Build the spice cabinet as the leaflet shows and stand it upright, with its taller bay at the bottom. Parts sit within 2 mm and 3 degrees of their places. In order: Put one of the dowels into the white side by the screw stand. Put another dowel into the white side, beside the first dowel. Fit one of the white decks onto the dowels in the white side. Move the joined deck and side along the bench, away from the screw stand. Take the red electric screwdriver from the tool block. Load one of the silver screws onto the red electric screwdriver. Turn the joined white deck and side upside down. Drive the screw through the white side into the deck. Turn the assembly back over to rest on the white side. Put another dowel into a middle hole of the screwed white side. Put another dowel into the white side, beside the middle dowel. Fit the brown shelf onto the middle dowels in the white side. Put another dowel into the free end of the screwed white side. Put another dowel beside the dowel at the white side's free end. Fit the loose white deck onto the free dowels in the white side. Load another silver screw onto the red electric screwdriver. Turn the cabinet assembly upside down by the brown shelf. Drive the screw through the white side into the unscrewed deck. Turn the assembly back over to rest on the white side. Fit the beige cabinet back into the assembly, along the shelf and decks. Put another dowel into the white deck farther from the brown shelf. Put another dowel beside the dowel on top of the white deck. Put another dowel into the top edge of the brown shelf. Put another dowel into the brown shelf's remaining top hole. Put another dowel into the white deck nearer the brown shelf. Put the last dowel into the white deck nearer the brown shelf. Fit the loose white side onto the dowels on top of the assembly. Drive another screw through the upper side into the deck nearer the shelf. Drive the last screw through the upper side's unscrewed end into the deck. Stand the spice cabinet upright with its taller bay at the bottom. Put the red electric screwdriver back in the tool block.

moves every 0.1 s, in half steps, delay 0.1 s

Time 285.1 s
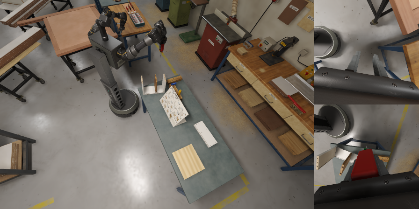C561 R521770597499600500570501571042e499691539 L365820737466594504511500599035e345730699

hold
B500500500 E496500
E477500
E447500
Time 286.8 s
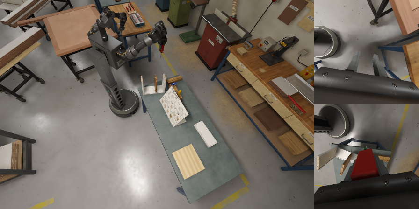C561 R523774594495600499574504567042e501694538 L364820737466594504511500599035e345730699

R569584448494530520500
R573590443493532522500
R571592442492536519500
R567590444493538514500
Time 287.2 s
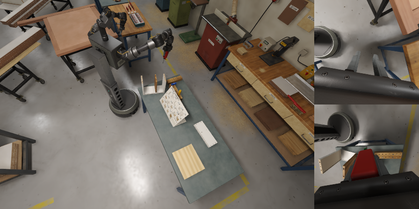C561 R539794582479598497586520546042e509709540 L365820737466594504511500599035e345730699

R568590442493542510500
R569590441493546503500
R570592439493552496500
R565588440493554486500
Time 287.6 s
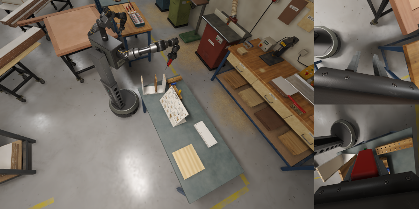C561 R551811572476597500595523520042e515725541 L365820737466594504511500599035e345730699

R557578444493556478500e517568436
R550572447494556474500
R549568449494554474500
R541562458494544477500
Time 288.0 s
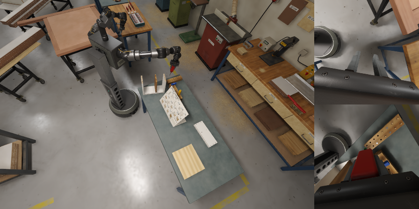C561 R562827561491600501598509482042e518737530 L365820736466594504511500599035e345730699

R532556471495534482500e503546471
R517550485498520489500e502544482
R508542496
R499524502
